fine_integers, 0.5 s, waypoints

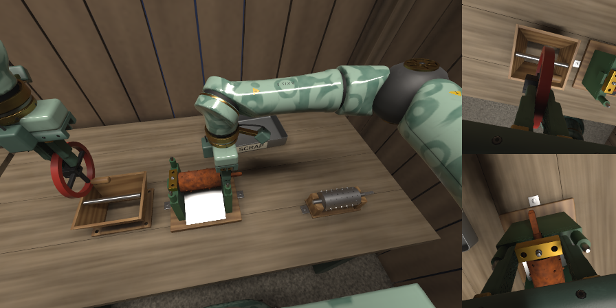R 439 -36 147, -1 0 -100, -100 -2 1, 56. L 425 271 267, 0 0 -100, 2 -100 0, 12. Base. Head -8 51. Camera 146 -11 578, 62 -9 -78, -14 -99 0
43869,-3639,14724,22411,-21887,-95,5573,42536,27067,26680,-31400,-367,-56,1154,0,0,0,-1454,8917

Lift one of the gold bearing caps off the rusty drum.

43961,-8439,19958,22430,-21882,-73,4541,42493,27050,26763,-31364,-369,-74,19,23,-7,2,-1438,8910
